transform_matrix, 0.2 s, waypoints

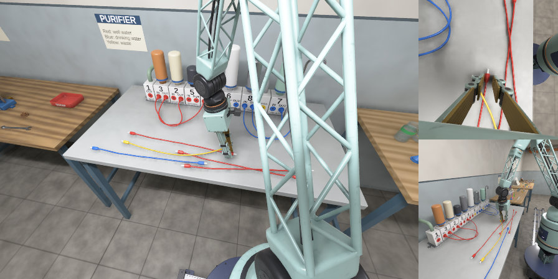R 526 -128 27, -17 -21 -96, -78 63 0, 27. Base. Head -24 45. Camera 54 177 651, 65 -29 -70, -41 -91 0
matrix: -0.604 -0.780 -0.165 0.526 -0.752 0.626 -0.206 -0.128 0.264 0.000 -0.965 0.027; gripper: 0.027
base: 0.000 0.000 0.000
head: -0.418 0.781

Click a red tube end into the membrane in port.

matrix: -0.604 -0.780 -0.164 0.526 -0.752 0.626 -0.205 -0.128 0.263 0.000 -0.965 0.026; gripper: 0.000
